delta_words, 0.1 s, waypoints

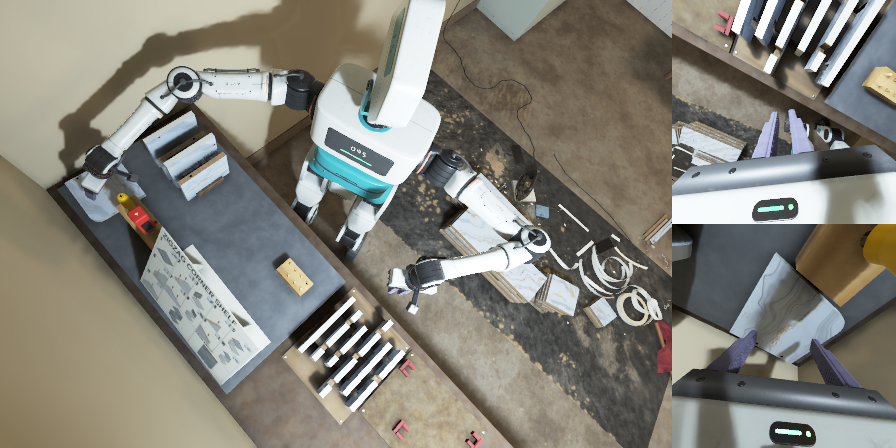R -554 1241 536, -37 92 13, -33 0 -94, 100. L 392 1132 197, 0 100 0, -99 0 16, 19. Base. Camera 1317, 17 93 33, 98 -18 0

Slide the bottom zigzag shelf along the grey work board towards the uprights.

R down 34 near 2 tipaway 0 L left 1 up 1 away 1 tipaway 0 B500500500
